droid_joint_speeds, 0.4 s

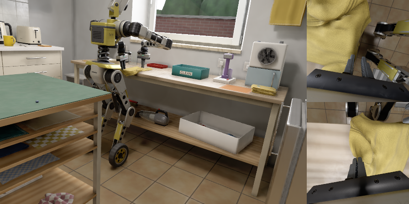R joints 70 30 -89 109 72 -85 -119, 375 -67 831, 0 4 -100, -31 95 3, 3. L joints 81 23 -119 136 50 -74 35, 241 53 807, 15 -9 -98, -99 -6 -14, 20. Torso joints 397. Base. Camera -1353 -1382 1121, 80 54 -28, 58 -81 8

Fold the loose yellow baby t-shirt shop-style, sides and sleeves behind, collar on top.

[0.01, -0.01, 0.01, 0.01, 0.01, -0.02, 0.02, 0.95, 0.02, 0.07, 0.05, -0.02, 0.23, 0.13, -0.15, 0.82, 0.000, 0.000, 0.000, 0.000]
